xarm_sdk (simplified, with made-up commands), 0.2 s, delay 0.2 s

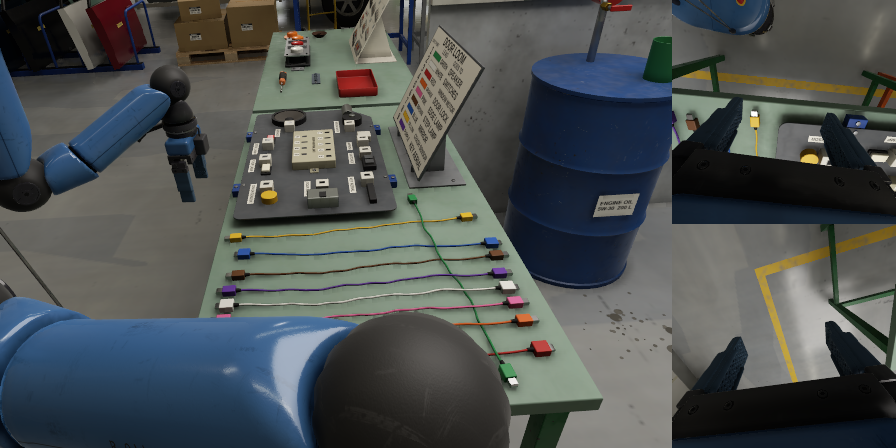R 670 -404 244, 0 0 -100, 0 100 0, 94. L 288 395 122, 0 1 -100, 0 100 1, 94. Base. Camera 651 -518 634, -5 82 -56, 100 3 -4
right.set_servo_cartesian([669.8, -404.2, 244.1, 179.9, 0.1, 180.0])
right.set_gripper_position(850)
left.set_servo_cartesian([287.5, 394.9, 122.3, 179.7, 0.3, 180.0])
left.set_gripper_position(850)
base.move(0.0, 0.0, 0.0)

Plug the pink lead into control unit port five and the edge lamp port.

right.set_servo_cartesian([671.9, -401.7, 243.7, 180.0, 0.0, 180.0])
left.set_servo_cartesian([289.2, 397.2, 120.7, 179.8, 0.2, 180.0])
base.move(33.9, 47.5, -0.2)
